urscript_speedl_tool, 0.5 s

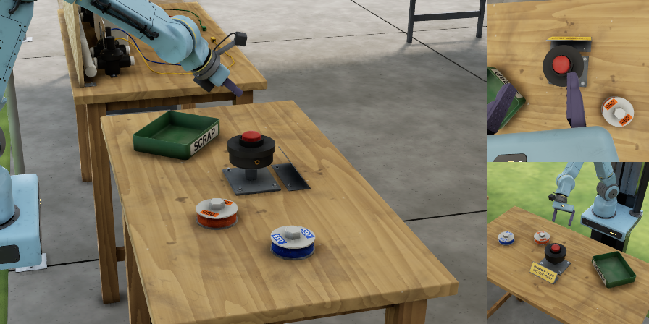R -16 590 1697, 63 70 34, 47 0 -88, 72. Camera 837, 0 41 91, 100 0 0

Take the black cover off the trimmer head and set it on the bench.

speedl(in_tool([-0.030, 0.011, 0.101, 0.00, 0.00, 0.00]), a=5)
rq_move(0)
